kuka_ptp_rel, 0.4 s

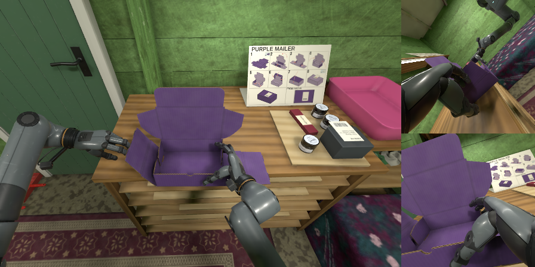R joints -17 13 -32 122 -11 -30 73, 499 -39 67, 41 73 -54, 91 -35 21, 96, tips 17 -26 116, 30 117 117, 6 120 117, -19 120 115. L joints 12 42 10 94 110 -93 -80, 511 274 100, 17 -53 -83, 6 85 -53, 57, tips 17 -10 124, 27 -84 125, 6 -84 124, -13 -40 67. Torso joints 623. Base. Head 0 45. Camera 130 0 581, 71 0 -71, 0 -100 0

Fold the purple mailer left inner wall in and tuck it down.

L: PTP_REL {A1 1.29, A2 -2.00, A3 -4.00, A4 8.04, A5 -3.81, A6 5.83, A7 7.55}
L: GRIP(57.9)
